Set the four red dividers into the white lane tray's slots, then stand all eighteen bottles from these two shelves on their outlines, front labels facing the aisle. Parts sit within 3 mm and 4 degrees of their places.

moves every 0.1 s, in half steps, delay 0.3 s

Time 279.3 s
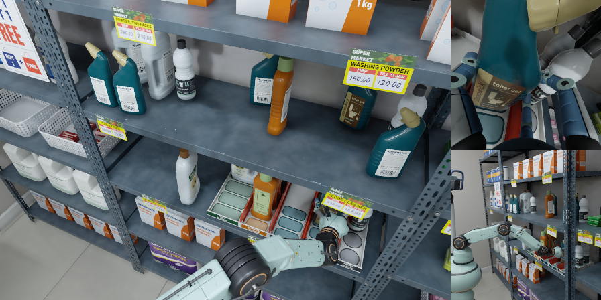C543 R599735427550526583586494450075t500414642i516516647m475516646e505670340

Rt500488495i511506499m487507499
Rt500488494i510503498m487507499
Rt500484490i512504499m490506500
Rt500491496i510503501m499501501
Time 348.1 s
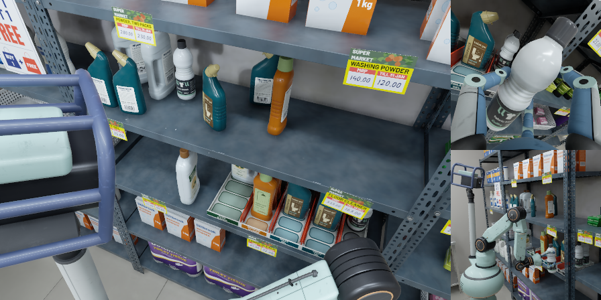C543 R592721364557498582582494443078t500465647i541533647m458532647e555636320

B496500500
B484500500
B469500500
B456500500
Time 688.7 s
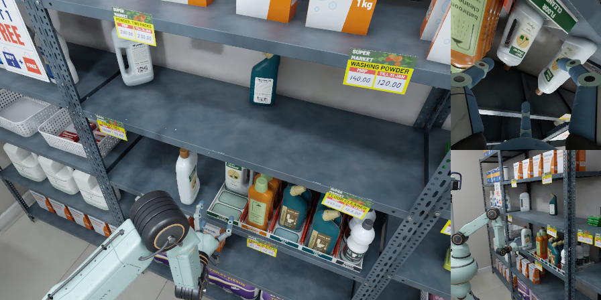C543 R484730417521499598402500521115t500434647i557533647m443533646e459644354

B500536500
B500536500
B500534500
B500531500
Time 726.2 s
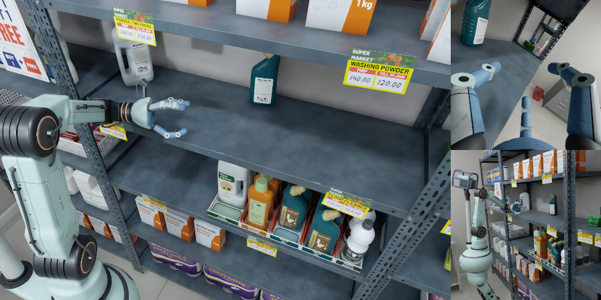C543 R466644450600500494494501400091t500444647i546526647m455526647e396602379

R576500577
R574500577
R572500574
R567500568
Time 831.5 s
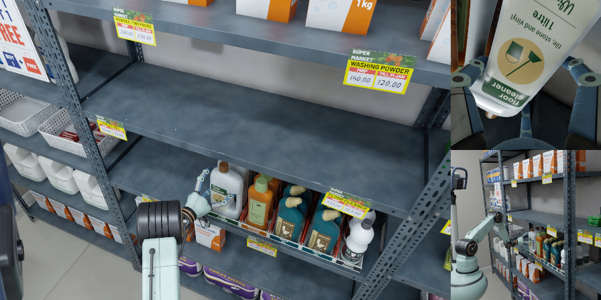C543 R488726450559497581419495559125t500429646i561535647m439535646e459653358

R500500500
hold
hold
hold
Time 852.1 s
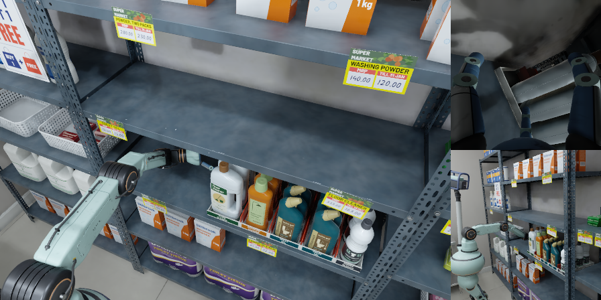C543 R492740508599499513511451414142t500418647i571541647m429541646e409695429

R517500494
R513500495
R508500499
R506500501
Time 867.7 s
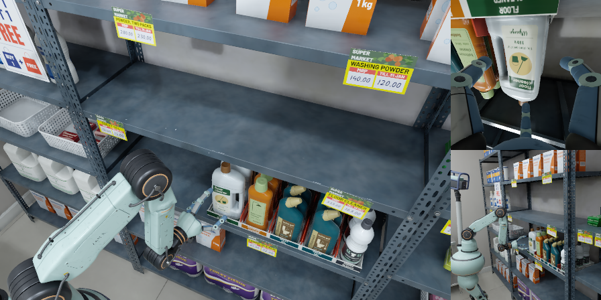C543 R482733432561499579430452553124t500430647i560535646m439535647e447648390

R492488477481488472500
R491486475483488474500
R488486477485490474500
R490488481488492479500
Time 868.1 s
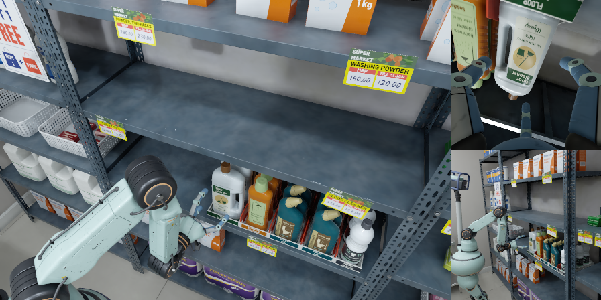C543 R482731427553499585417478551124t500430647i560535646m439535647e451646382

R491492487493494487500
R495496493497496494500
R500498498
hold
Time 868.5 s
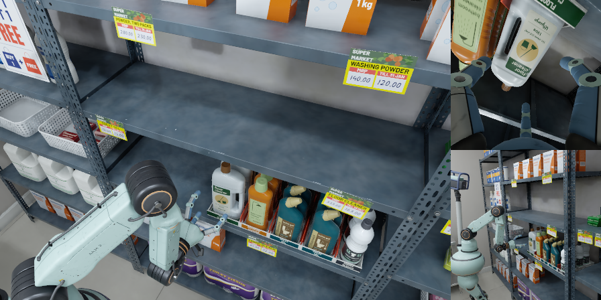C543 R479728423547500588412498547124t500430647i560535646m439535647e453643375

R500500500
B499500500
B490500500
B475501499
B461502498
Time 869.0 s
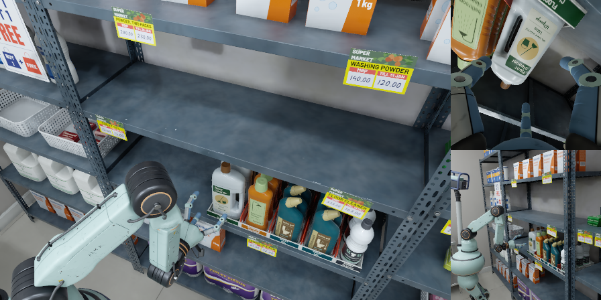C543 R479728422546500589411500546124t500430647i560535646m439535647e453642373

B454503497
B456503498
B467502499
B483500499
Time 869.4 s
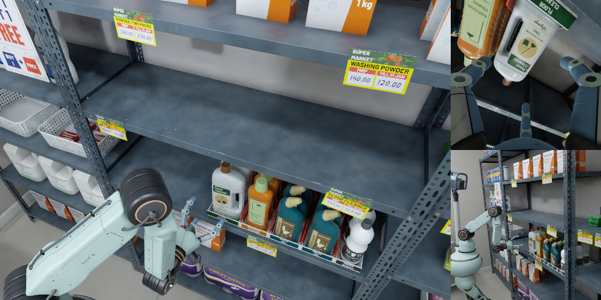C543 R475728414546500589411500546124t500430647i560535646m439535647e449642365

hold
hold
hold
hold
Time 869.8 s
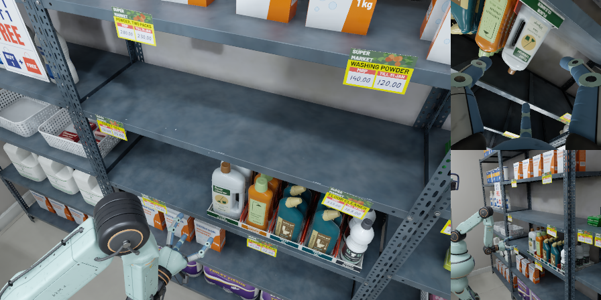C543 R468727399546499589411500546124t500430647i560535646m439535647e442642351

hold
hold
hold
hold
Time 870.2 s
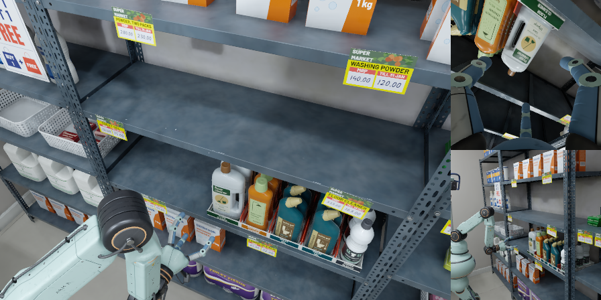C543 R468728400546499589411500546124t500430647i560535646m439535647e443642352

hold
R506500517
R516500538
R524500559
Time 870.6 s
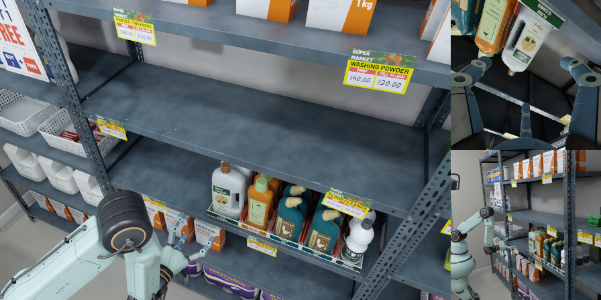C543 R468728400546499589411500546124t500430647i560535646m439535647e443642351

R528500574
R530500576500498500500
R528500572
R522500555
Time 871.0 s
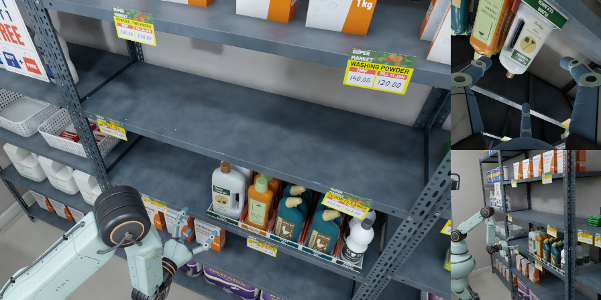C543 R472728408546499589411500546124t500430647i560535646m439535647e440642356

R514500536
R508500517
hold
hold
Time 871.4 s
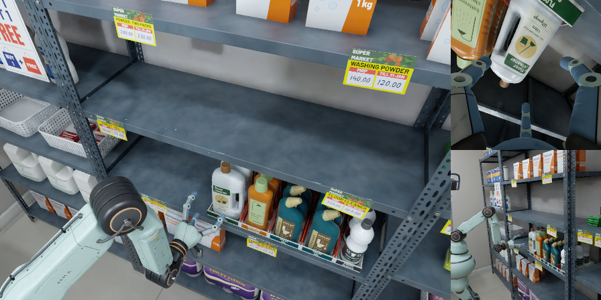C543 R478728423545499589411500545124t500430647i560535646m439535647e436643363

hold
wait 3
R510500517
R520500538
R527502551
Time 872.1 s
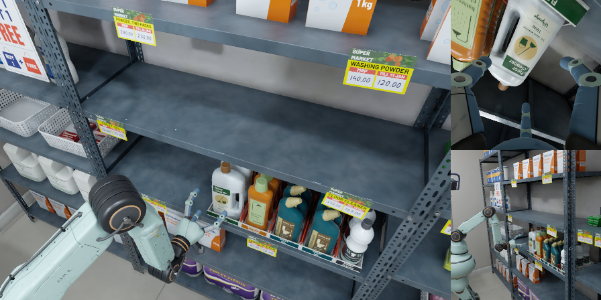C543 R479728425545499589411500545124t500430647i560535646m439535647e436643364

R528502553500498500500
R527500549
R523500543
R518500538
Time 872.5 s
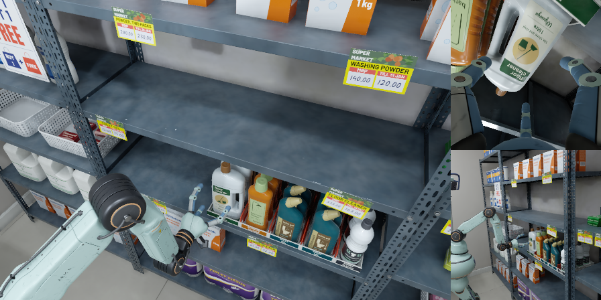C543 R483728432545499589411500545124t500430647i560535646m439535647e435645367

R516500534
R517500530
R513500526
R506500515
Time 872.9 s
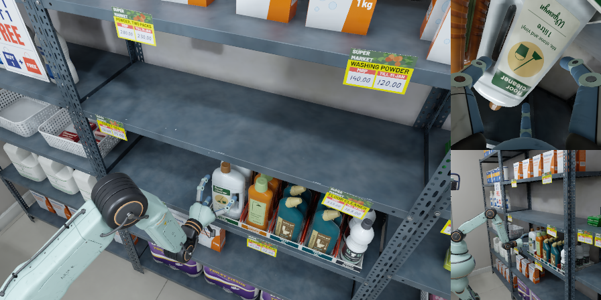C543 R488728442544499590410500544124t500430647i560535646m439535647e435648370

R504500504
hold
Rt500498499
Rt500500499i492495500m508495499
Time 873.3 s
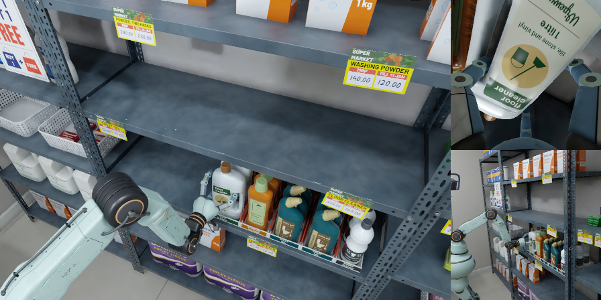C543 R491728447544499590410500544123t500431647i560535646m439535647e434649372

R500500500t500512500i488493500m511494500
Rt500515501i488493500m511494500
Ri486491500m508496500
Ri483488500m511493499
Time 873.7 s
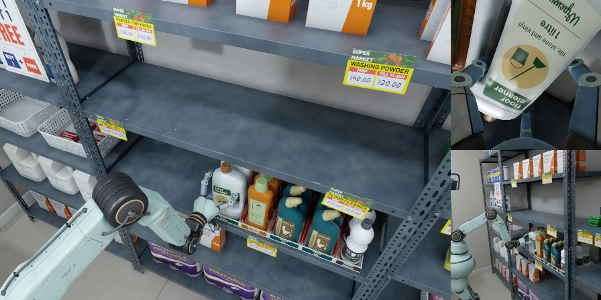C543 R491728447544499590410500544121t500431647i559534646m441534647e434649372

Ri483485500m511491499
Ri488487500m507492500
Rt500512501i494489500m502494500
Ri497490500m500495500
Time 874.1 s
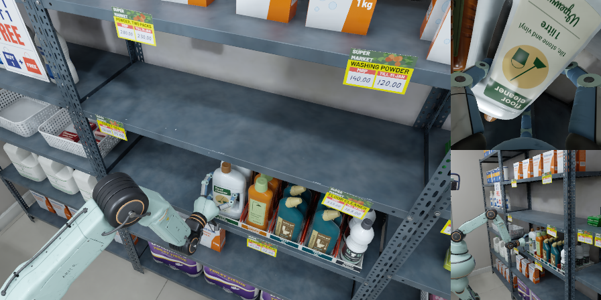C543 R491728447545499590410500545105t500436647i549531646m450531646e434649372

Rt500513501i499490500m498495500
hold
hold
Rt500520499
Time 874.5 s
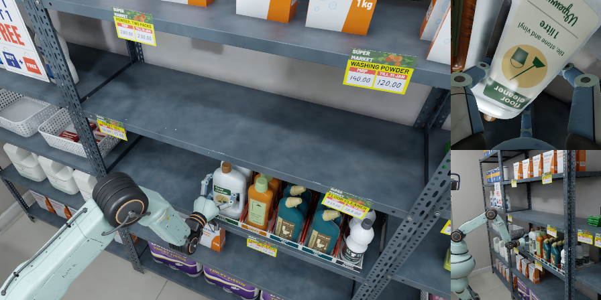C543 R491728447544499590410500544101t500434647i546530647m453529646e434649372

Rt500521499
hold
Ri497489500m499493500
Rt500518500i497488500
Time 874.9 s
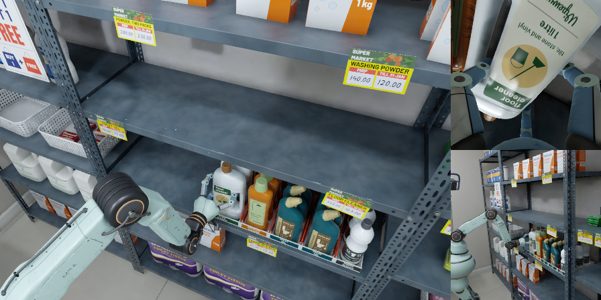C543 R491728447544499590410500544102t500435647i547530647m452529646e434649372

Rm500492500
hold
hold
hold
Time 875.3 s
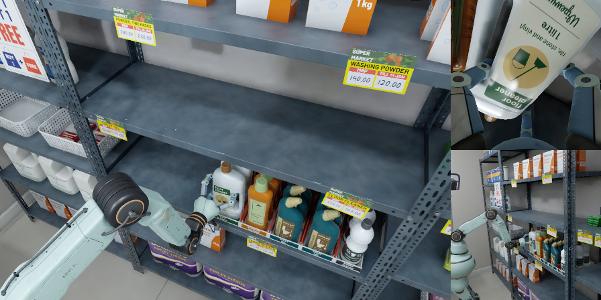C543 R491728447544499590410500544101t500437646i547531647m452530646e434649372

R498490500
R498482500
R498482500
hold
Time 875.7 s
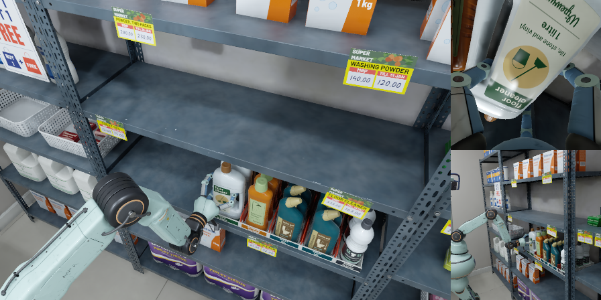C543 R491728447544499590410500544101t500437646i547531647m452530646e434649372

hold
R500490500
hold
hold
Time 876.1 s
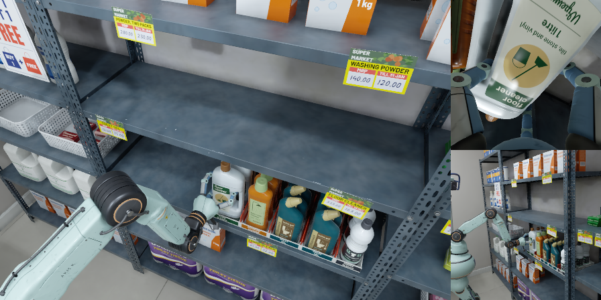C543 R491726447544500590410499544101t500437646i548531647m454531646e433648371

hold
R496494498
R494490499
R488486501498502496500
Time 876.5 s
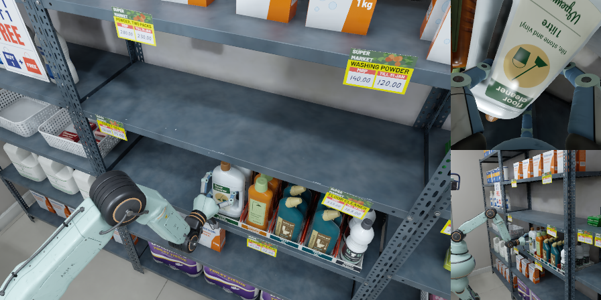C543 R491725448544499590410499544101t500437646i548530647m454531646e433647371

R482484500
R471476505500502498500
R459472510500504498500
R445476520500504498500
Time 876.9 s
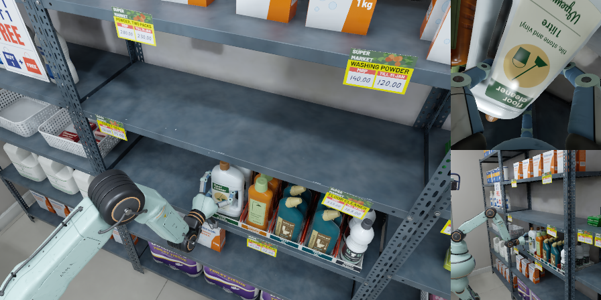C543 R490724448545499589411500545101t500437646i549530647m454531646e432646371

R438482529500504498500
R438490537
R443496542498502500500
R451500547498502500500
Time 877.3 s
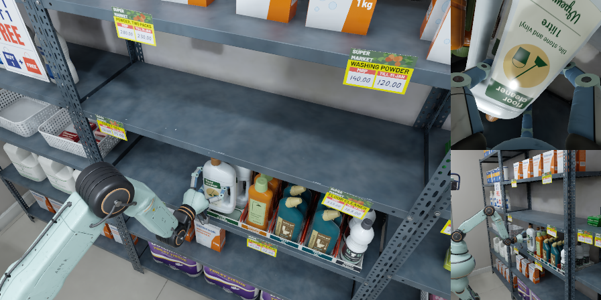C543 R481720450547499588412500547101t500437646i549530647m454531646e426641373

R458500552500502498500
R465502559
R471504567
R473504580
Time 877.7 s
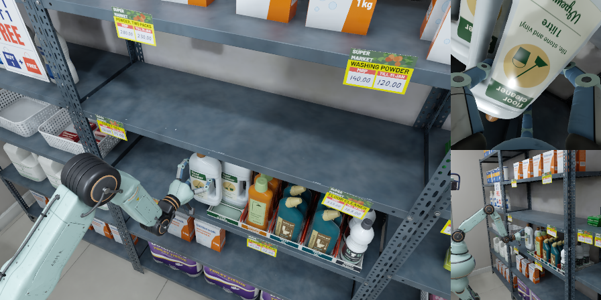C543 R470719458549500587413500549101t500437646i549530647m454531646e417640379

R474508590
R473508596
R475508598
R478506592
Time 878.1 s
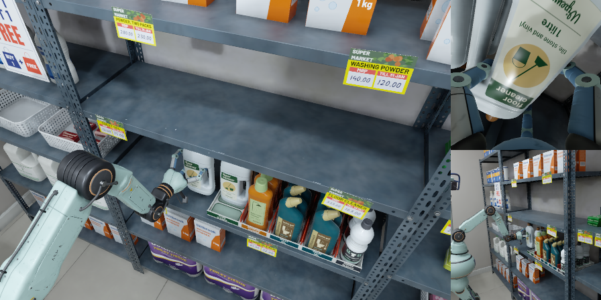C543 R462721475550499587413499550101t500437646i549530647m454531646e411645387

R479508584
R485510561
R492514537
R496516516
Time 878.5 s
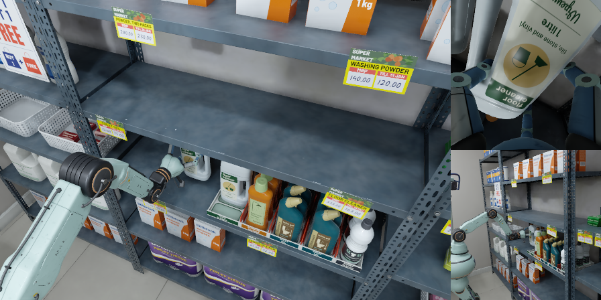C543 R457724497550499587413499550101t500437646i549530647m454531646e406654395

R498516502
R500506498
hold
hold
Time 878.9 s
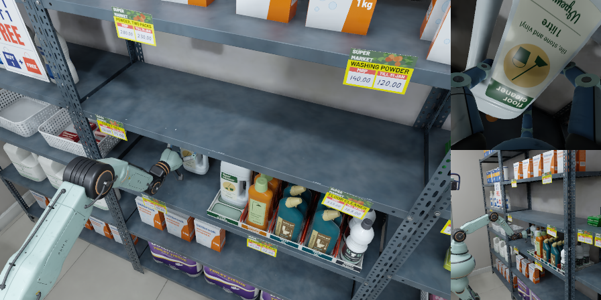C543 R455728507550499587413500550101t500437646i549530647m454531646e404662400

R498504500
hold
hold
hold
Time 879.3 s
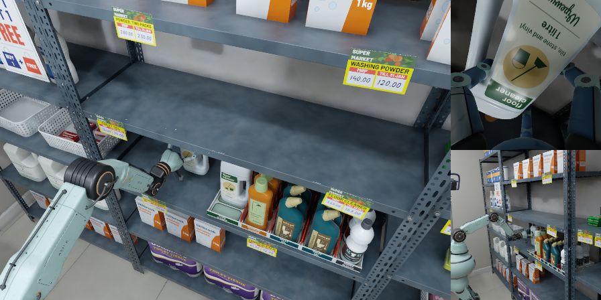C543 R455728506550499587413500550101t500437646i547531647m453530646e404663400

R498506500500500502500t500509500i498495500m500496500
Rt500501500i501500500m501500500
Rt500498500i502501500m498501500
Rt500497500i505502500m496502500
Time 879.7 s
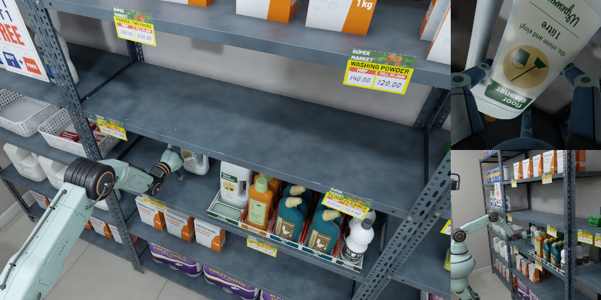C543 R455728506550499587413500550101t500437646i547531647m452530646e404663400

R498506500t500493500i511504500m488505500
Rt500492500i513505499m488505500
Rt500494501i510503499m491503500
Rt500499501i505501499
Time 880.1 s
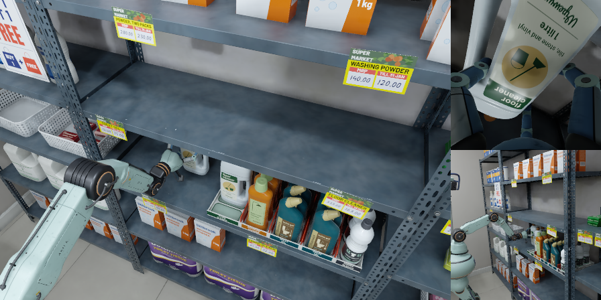C543 R455729507549499587413500549106t500432645i548532647m451531646e404663400

hold
hold
Rt500500499
R500500500
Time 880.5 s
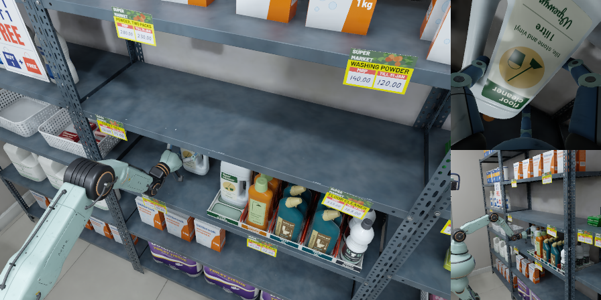C543 R455729507550499587413500550126t500428647i560536647m440536647e404664400

R498500502
R496500502
hold
Rt500501501
hold
